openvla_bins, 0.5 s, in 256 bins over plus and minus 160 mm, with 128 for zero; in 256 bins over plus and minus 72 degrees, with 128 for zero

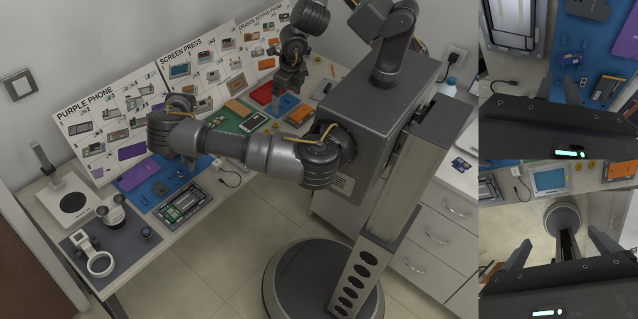R 148 -187 1247, 0 66 75, 62 -59 52, 110. L -182 22 1439, 0 66 75, -69 -54 48, 24. Base. Camera 1967, 0 -66 -75

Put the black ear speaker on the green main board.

128 128 128 128 128 128 255 144 79 176 128 129 130 56 128 128 128
